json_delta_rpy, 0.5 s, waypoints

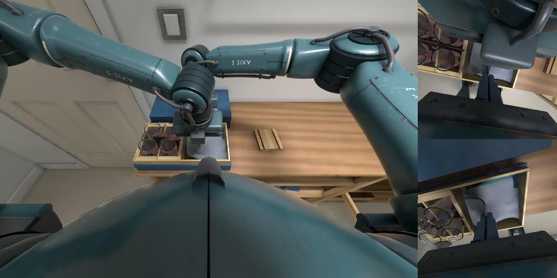R 413 29 107, -21 0 -98, 1 -100 0, 2. L 348 25 130, 21 1 -98, 0 -100 0, 2. Base. Head 0 54. Camera 102 0 474, 59 0 -81, 0 -100 0

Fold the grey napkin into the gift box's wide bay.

{"right": {"position": {"x": 0.6, "y": -18.2, "z": -16.1}, "rotation": {"roll": 0.0, "pitch": -0.1, "yaw": 0.0}, "grip": 0.00}, "left": {"position": {"x": 1.8, "y": -23.5, "z": -21.0}, "rotation": {"roll": -0.5, "pitch": 0.0, "yaw": 0.0}, "grip": 0.00}, "base": {"forward": 0.0, "left": -0.1, "turn_left": 0.0}}
